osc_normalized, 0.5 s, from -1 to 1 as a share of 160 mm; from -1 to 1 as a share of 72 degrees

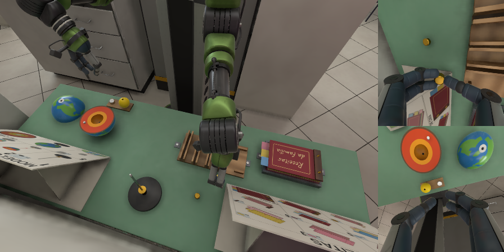R 354 -142 193, 0 0 -100, 0 -100 0, 17, tips 0 -18 145, 12 16 146, -12 16 146. L 472 409 68, 30 14 -94, -95 -3 -31, 8, tips 0 13 129, 12 -12 130, -12 -13 131. Base. Camera 684 419 653, -49 -26 -83, -45 89 -1

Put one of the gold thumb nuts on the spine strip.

[0.000, 0.000, 0.000, 0.000, 0.000, 0.000, 0.72, 0.000, 0.000, 0.000, 0.000, 0.000, 0.000, 0.000, 0.000, 0.000, -0.110, 0.137, 0.055, -0.064, -0.049, 0.273, 1.00, 0.000, 0.000, 0.000, 0.000, 0.000, 0.000, 0.000, 0.000, 0.000, 0.000, 0.000, 0.000]
